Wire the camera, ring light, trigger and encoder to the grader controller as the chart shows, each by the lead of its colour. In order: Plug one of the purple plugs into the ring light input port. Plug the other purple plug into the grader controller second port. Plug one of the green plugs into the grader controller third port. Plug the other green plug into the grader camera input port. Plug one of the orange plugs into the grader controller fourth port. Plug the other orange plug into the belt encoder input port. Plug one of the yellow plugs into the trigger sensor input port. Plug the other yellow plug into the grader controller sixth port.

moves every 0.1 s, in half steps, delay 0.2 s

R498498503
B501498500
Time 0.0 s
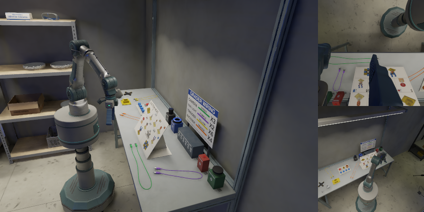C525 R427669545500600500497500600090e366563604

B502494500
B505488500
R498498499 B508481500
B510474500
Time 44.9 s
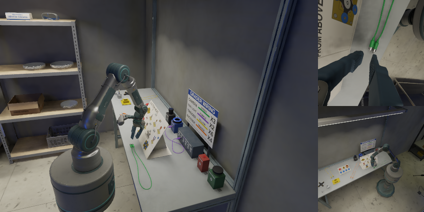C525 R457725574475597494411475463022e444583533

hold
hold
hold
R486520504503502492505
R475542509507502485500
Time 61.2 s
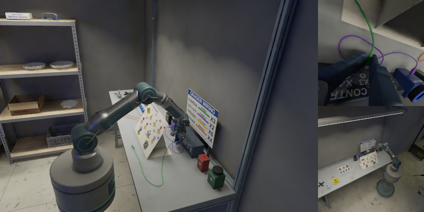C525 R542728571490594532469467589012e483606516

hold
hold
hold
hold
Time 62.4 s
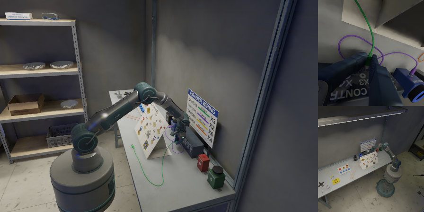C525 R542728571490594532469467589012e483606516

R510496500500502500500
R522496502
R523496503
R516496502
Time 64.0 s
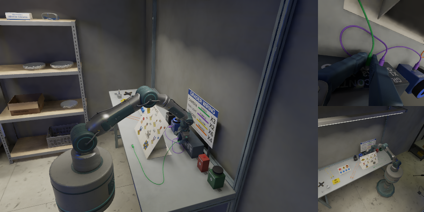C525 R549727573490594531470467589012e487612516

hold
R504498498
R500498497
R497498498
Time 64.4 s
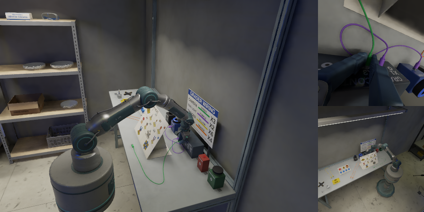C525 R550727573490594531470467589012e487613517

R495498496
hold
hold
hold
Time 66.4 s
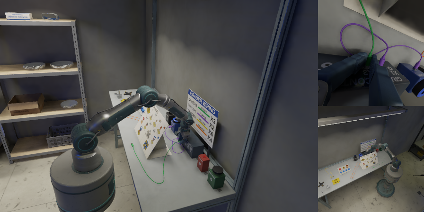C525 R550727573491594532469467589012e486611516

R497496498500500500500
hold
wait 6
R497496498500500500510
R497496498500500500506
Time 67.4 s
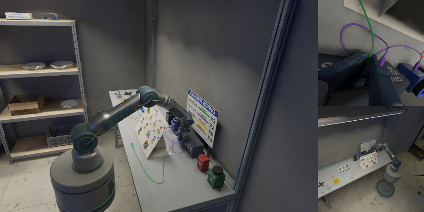C525 R550727573491594532469467589012e486611516

hold
hold
hold
hold
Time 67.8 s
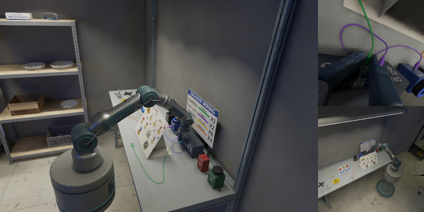C525 R549727573491594532469467589018e486611516

R497496498
R498488496499500502500
R499476492
R501462486
R501454483500502500503
R501452483
R500456484
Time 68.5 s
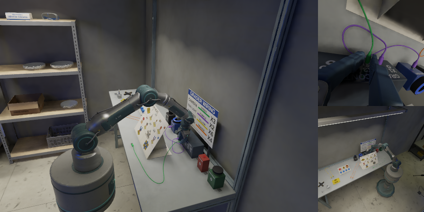C525 R550723572490595531469467589018e485609515

R497472488
hold
hold
hold
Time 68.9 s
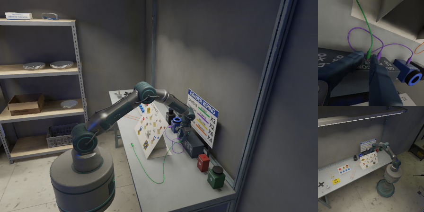C525 R550715569491594531470467590021e484604513

hold
hold
R498480496501494496500
R499462494500490490500
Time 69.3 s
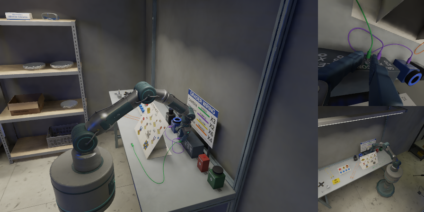C525 R550716569490595531470467590021e484604513

R497438498498484486500
R490424503496478482500
R479408507496474479500
R470398509496472476500
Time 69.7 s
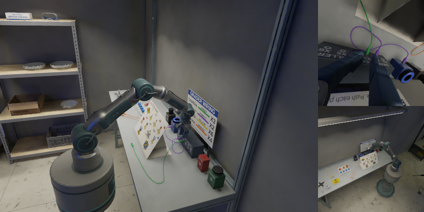C525 R550707568495595530460470587021e481599512

R459396506496470476500
R451402504494470478500
R440406501493468479500
R432410500495468481500
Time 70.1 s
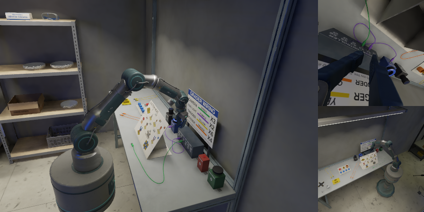C525 R543687570505596527439482577021e468585510

R423416498494468482500
R416426497493466487500
R408444497491464488500
R404464496492464491500
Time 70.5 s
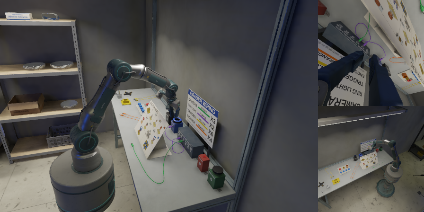C525 R529670571513596525421495561021e451571505

R398490494489464494500
R397514495488464499500
R401540496489464501500
R407558496488464506500
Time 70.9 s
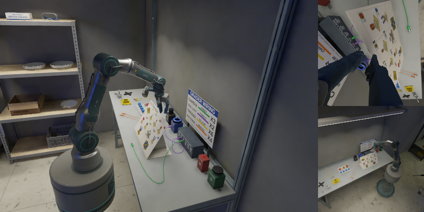C525 R509665570514597522408504539021e436563500

R414572496488464509500
R420582498489464511500
R424586499489466514500
R427588499489468514500
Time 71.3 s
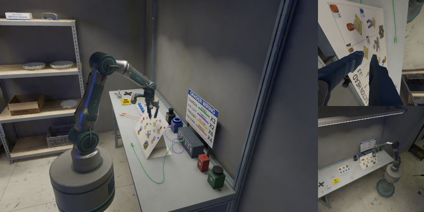C525 R491678570506599516401504513021e432562501

R432588500489468517500
R434590499490468520500
R437588499490470523500
R439586500490472523500
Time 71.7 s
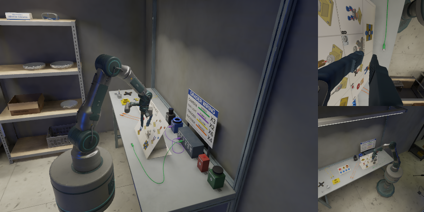C525 R476697571492599508401493489021e436567511

R442584500491472524500
R444582500491474524500
R454572497494482518500
R465558496499490512500
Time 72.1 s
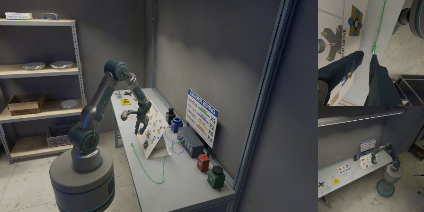C525 R464715571475597497408475470021e444577524

R479534494501496506500
R491514495500498503500
hold
hold
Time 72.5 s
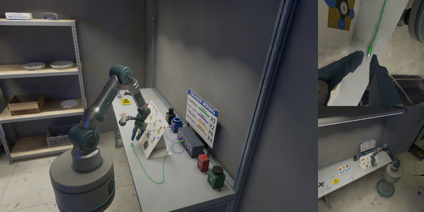C525 R458726571468594493412468464021e448586533

hold
R495520483500498500500
R491540473500496500500
R489542476500496500500
R490530490
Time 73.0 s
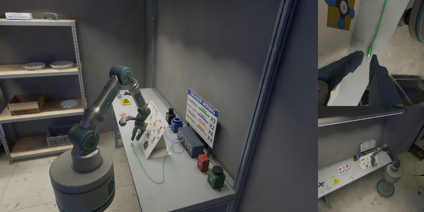C525 R458727570468594493413467464021e449587534

R489522494
R491518495500500500495
R494514498
R496514499
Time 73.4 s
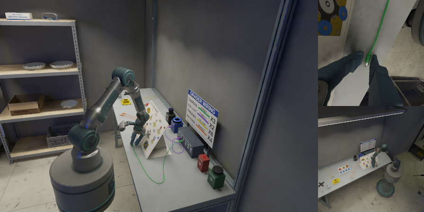C525 R456735567468594492414467462021e451591537

R497510498
R497506498
R495504496500500500485
R495504496500500500500
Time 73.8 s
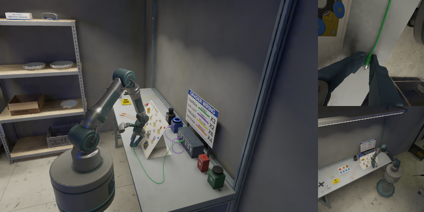C525 R456738567468594492413467462015e452593538

hold
hold
hold
hold
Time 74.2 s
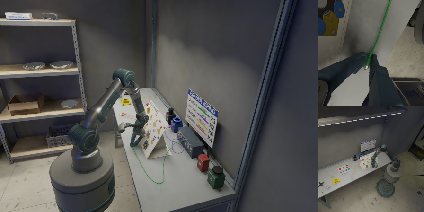C525 R456738567468595492413468462012e451593538

R498484496501504498500
R501462496502508494500
R511440493506516487500
R520430485508522483500
R535420474509526482500
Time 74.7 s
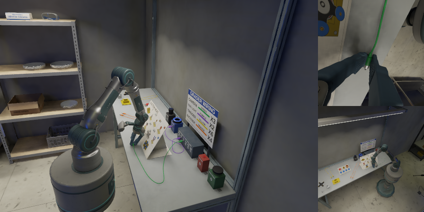C525 R456734567471595494411470465012e450590536

R550416463511528483500
R560418450511532486500
R561428439511532489500
R563438430513532490500
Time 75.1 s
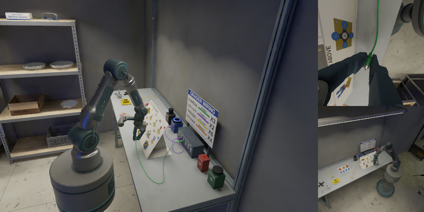C525 R465718561483598506403484482012e444575521

R564448425513534493500
R566456422514534496500
R567466421516534500500
R571476423515534504500
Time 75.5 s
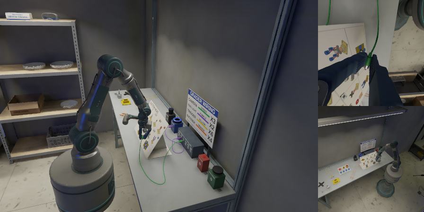C525 R478706547492598519401490505012e441566503

R574486426517532508500
R578494434517532511500
R581500442517532514500
R584506454515530517500
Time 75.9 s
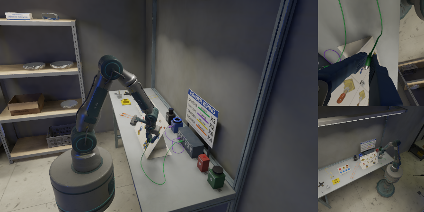C525 R493701531494594533405484526012e444564491

R588510465514528518500
R593514479514526521500
R595518489513526523500
R600520499511526524500
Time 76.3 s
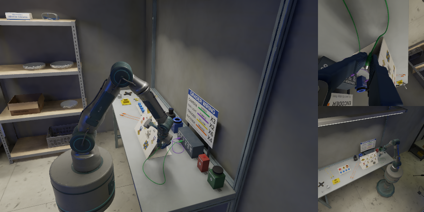C525 R511703523490589545416468543012e458570484

R601522511510526523500
R599526527506524522500
R591530543500524520500
R573530565492524514500
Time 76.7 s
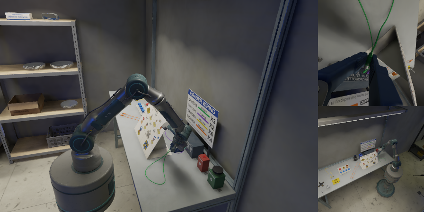C525 R533708523482582554432450554012e476584482

R554530583485522506500
R531524593481518495500
R512518585483512489500
R501508554489506489500
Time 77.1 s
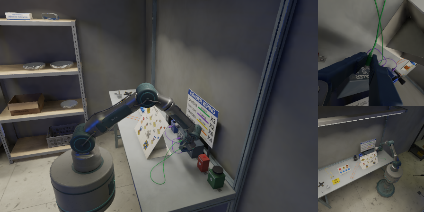C525 R547714537482585550447449567012e487598488

hold
R497496500
hold
hold
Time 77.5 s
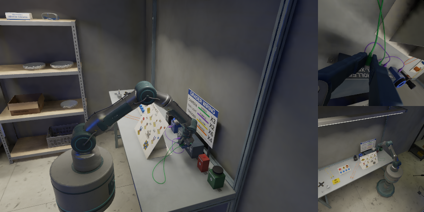C525 R549716546489589545447457573012e486598497

R497496500500500500500
B499503500
B497511500
B493522500
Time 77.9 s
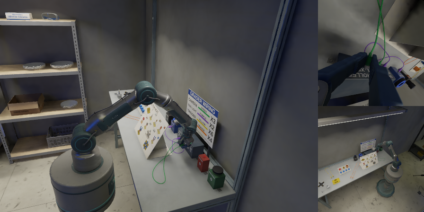C525 R548716546489589545447456573012e485598497

B490534500
B487545500
B484554501
B482560501
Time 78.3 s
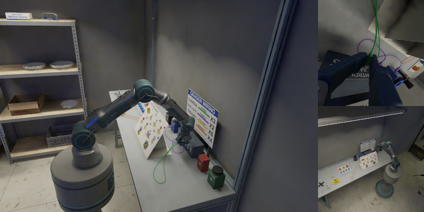C525 R545716556489588545447456573012e483598505

B481564501
B481565500
B481564500
B482560501
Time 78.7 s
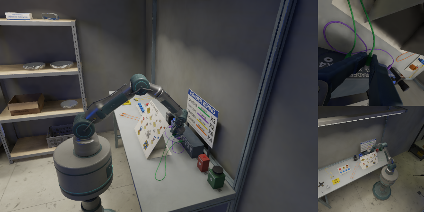C525 R536716582489589545447456573012e475598529

R498498496 B484555501
B487547501
B489537500
B492525500
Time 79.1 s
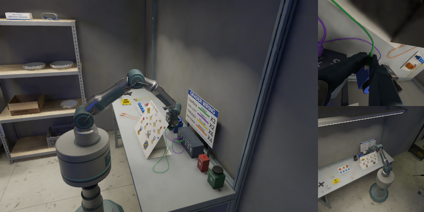C525 R528716606489589545447457573012e466598554

B496512500
hold
hold
hold
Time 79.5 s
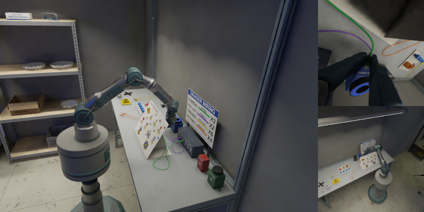C525 R525716615489589545447457573012e463598565

hold
hold
hold
hold
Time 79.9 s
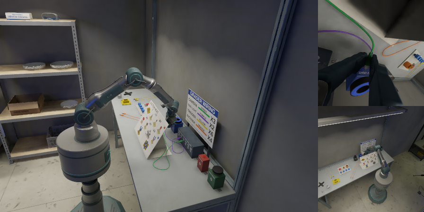C525 R525717614489589545447456572012e463598565

R486500527496506499500
R476506560490512500500
R468512586487514500500
R469516595490516500500
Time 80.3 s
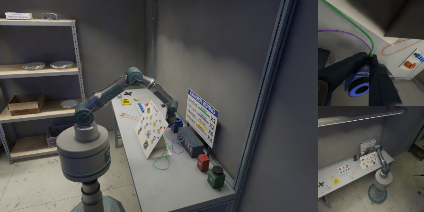C525 R524717618490589544449458575012e462598566

R471522599492516501500
R472524597492514504500
R475524590493514505500
R478522580495514506500
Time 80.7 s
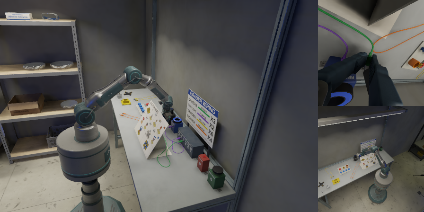C525 R518722638493593537458464583012e458600579

R482518562498512506500
R487512546498508506500
R492506527
R495500509499502502500
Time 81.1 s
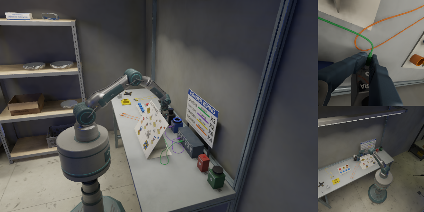C525 R515727654491594533467466588012e457607590

R497498500500502500500
hold
hold
hold
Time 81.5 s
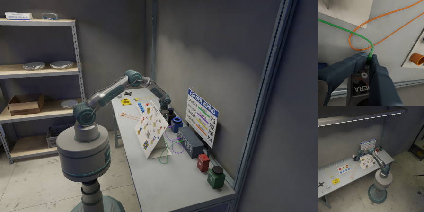C525 R514727656491594533470466589012e457609592

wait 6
R508494503
R517494508499498502500
R518496506
R513496506
R509496502
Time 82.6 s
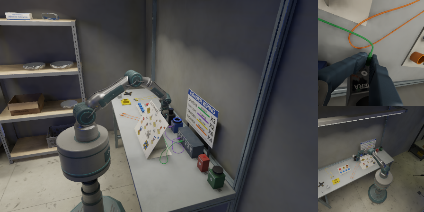C525 R516727657490594532469466589012e458611593

R509496502
hold
hold
hold
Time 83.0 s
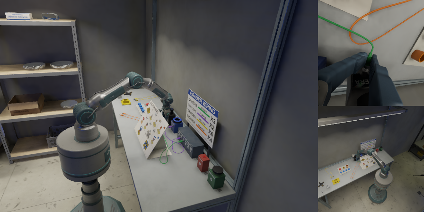C525 R518727658490594532469466589012e459614593

R507496501
R512496501
R513496503
R513496503
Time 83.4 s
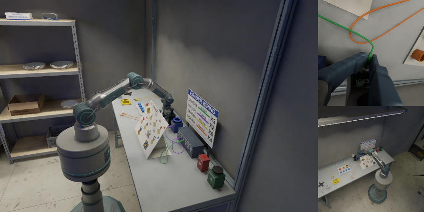C525 R519727659489594532469466589012e460615593

R513496503
R515496504
R512496501
hold
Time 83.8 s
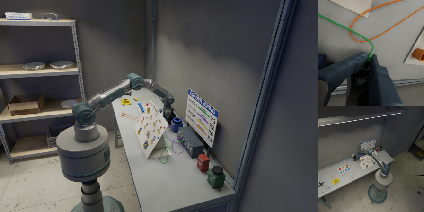C525 R521727659489594532469466589012e460617594

R504496498
R500496497
R495496496
hold
R494494495
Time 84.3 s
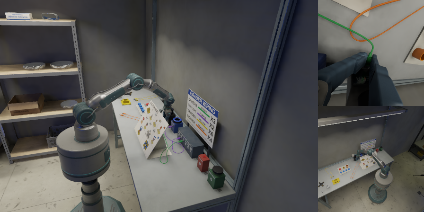C525 R521727659489594532469466589012e460616594

hold
hold
R497496498
hold
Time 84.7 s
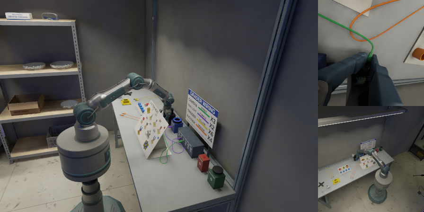C525 R521727659490594532469466589012e460615593

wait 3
R497496498
hold
hold
R497496498500500500510
R497496498500500500506
hold
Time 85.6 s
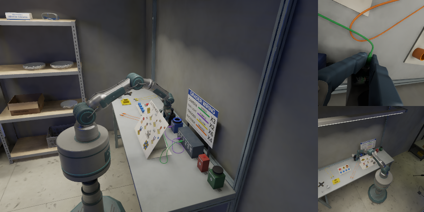C525 R521727659490594532469466589012e460616593

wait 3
R498496499
R498488496
R498478493
R501466488
